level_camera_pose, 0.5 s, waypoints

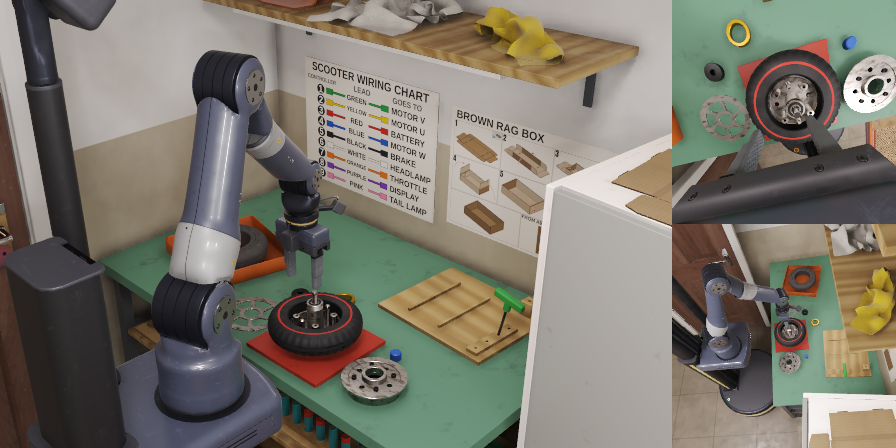R -74 893 1518, 1 100 0, 73 0 -69, 63. Base. Camera 1060, 0 45 89, 100 1 0
R481723629501600500573500431063 B500500500

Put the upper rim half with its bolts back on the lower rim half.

R514737593501600499572499431063
